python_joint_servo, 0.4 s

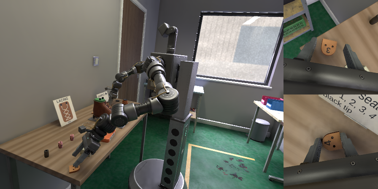R joints 81 -5 -121 60 -40 2 -75, 611 49 16, 20 28 -94, 83 -56 0, 45. L joints 115 140 -126 97 -29 -27 -92, 125 805 55, 36 55 -76, 84 -54 0, 63. Torso joints 804. Base. Camera -401 1191 544, 47 -84 -26, -85 -51 9
right.servo_j([1.422, -0.086, -2.113, 1.040, -0.695, 0.038, -1.313])
right.gripper.move(0.045)
left.servo_j([2.004, 2.440, -2.196, 1.693, -0.502, -0.465, -1.601])
left.gripper.move(0.063)
torso.move(0.804)
base.move(0.000, 0.000, 0.000)

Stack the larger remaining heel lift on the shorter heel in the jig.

right.servo_j([1.440, -0.072, -2.098, 1.082, -0.712, 0.016, -1.283])
right.gripper.move(0.033)
